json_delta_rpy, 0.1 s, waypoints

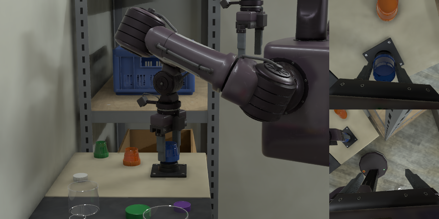R 301 -225 323, 0 0 -100, 0 -100 0, 110. L 437 17 53, 0 -1 -100, -9 -100 1, 57. Base. Camera -328 1260 504, 52 -83 -21, -85 -53 -1

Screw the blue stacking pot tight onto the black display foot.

{"right": {"position": {"x": 0.2, "y": -0.1, "z": -0.1}}, "left": {"position": {"x": 0.7, "y": 0.1, "z": -9.2}, "rotation": {"roll": 0.4, "pitch": 0.1, "yaw": 0.3}, "grip": 0.43}, "base": {"forward": 0.3, "left": 0.3, "turn_left": 0.0}}
